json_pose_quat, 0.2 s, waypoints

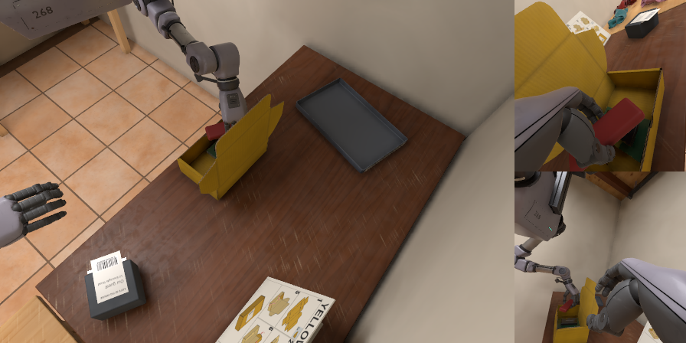R 323 -245 1147, -29 71 -64, 31 70 64, 40, tips 15 19 125, 23 75 126, 5 74 125, -13 74 122, -34 75 109. L 244 243 917, -5 4 -100, -92 38 6, 43, tips 15 -15 124, 23 -74 126, 5 -72 125, -13 -71 122, -32 -68 109. Base. Camera 781 -90 1769, -37 32 -87, 59 80 5
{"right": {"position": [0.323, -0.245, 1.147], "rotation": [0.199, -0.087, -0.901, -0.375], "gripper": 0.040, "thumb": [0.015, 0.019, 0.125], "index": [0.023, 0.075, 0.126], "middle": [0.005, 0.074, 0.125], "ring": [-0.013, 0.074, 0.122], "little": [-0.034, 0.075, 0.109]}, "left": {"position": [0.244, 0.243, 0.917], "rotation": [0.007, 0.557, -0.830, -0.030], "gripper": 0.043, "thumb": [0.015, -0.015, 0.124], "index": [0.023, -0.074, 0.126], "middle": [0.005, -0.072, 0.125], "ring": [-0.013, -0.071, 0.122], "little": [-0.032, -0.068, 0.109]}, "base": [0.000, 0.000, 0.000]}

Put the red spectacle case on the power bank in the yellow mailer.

{"right": {"little": [-0.034, 0.076, 0.109]}, "left": {"position": [0.262, 0.217, 0.910], "rotation": [-0.002, 0.550, -0.835, -0.001], "gripper": 0.028, "thumb": [0.015, -0.038, 0.120], "index": [0.022, -0.063, 0.124], "middle": [0.005, -0.065, 0.123], "ring": [-0.013, -0.067, 0.121]}}
